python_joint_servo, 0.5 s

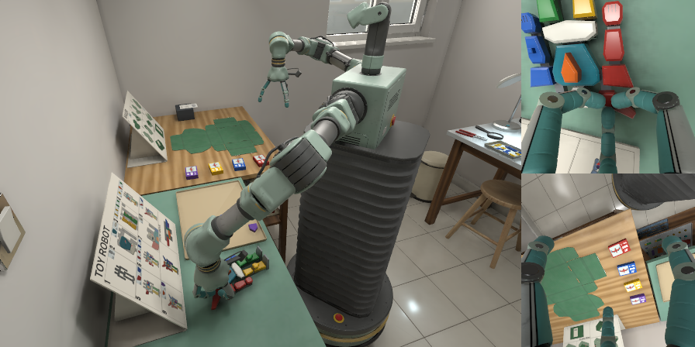R joints 102 29 -82 108 -118 124 128, 441 -101 310, 0 0 -100, 0 100 0, 142, tips 0 -82 147, 71 41 147, -71 41 147. L joints 58 103 -105 78 -70 57 121, 167 685 25, 8 -16 -98, -100 -2 -7, 10, tips 0 13 133, 11 -6 133, -11 -6 133. Torso joints 395. Base. Camera -230 1049 748, 47 -70 -54, -83 -55 -1
right.servo_j([1.783, 0.509, -1.435, 1.883, -2.068, 2.158, 2.231])
right.gripper.move(0.142)
right.move_thumb(0.000, -0.082, 0.147)
right.move_index(0.071, 0.041, 0.147)
right.move_middle(-0.071, 0.041, 0.147)
left.servo_j([1.009, 1.800, -1.840, 1.363, -1.223, 1.003, 2.120])
left.gripper.move(0.010)
left.move_thumb(0.000, 0.013, 0.133)
left.move_index(0.011, -0.006, 0.133)
left.move_middle(-0.011, -0.006, 0.133)
torso.move(0.395)
base.move(0.000, 0.000, 0.000)

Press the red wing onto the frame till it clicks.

left.servo_j([0.889, 1.812, -1.714, 1.545, -1.557, 0.901, 2.637])
left.gripper.move(0.000)
left.move_thumb(0.000, 0.005, 0.132)
left.move_index(0.003, -0.001, 0.132)
left.move_middle(-0.003, -0.002, 0.131)
